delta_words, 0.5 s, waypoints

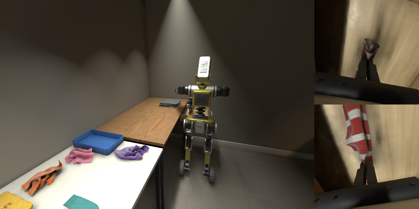R 452 669 1740, 0 100 0, 95 0 -32, 5. L 516 670 1927, 0 100 0, 94 0 -33, 4. Base. Camera 1430, -1 29 96, 100 3 0

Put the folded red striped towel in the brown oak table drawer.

R right 4 down 5 near 2 tipaway 0 close 5 L right 5 down 4 near 1 tipaway 0 close 1 B500500500
